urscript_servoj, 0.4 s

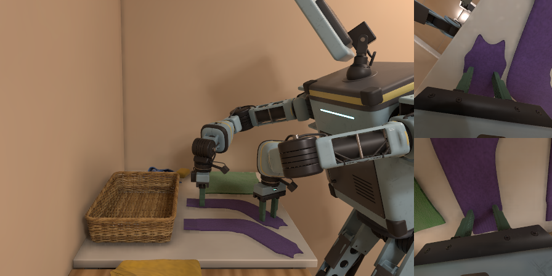R joints 89 47 -87 94 -106 78 -117, 500 -272 814, 0 0 -100, 25 97 0, 42. L joints 100 -6 -109 98 -104 74 -142, 304 -101 814, 0 0 -100, 94 34 0, 42. Torso joints 449. Base. Camera 790 909 1337, -24 -94 -22, -97 24 3
servoj([1.5585, 0.8226, -1.5173, 1.6407, -1.8527, 1.3600, -2.0454]) # right
rq_move(158) # right
servoj([1.7505, -0.1107, -1.9068, 1.7121, -1.8141, 1.2924, -2.4785]) # left
rq_move(157) # left
set_torso([0.449])
set_base([0.000, 0.000, 0.0000])

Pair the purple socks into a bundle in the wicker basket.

servoj([1.5586, 0.8201, -1.5162, 1.6303, -1.8455, 1.3584, -2.0616]) # right
rq_move(200) # right
servoj([1.7507, -0.1137, -1.9057, 1.7057, -1.8141, 1.2924, -2.4737]) # left
rq_move(200) # left
set_base([0.000, 0.000, -0.0001])
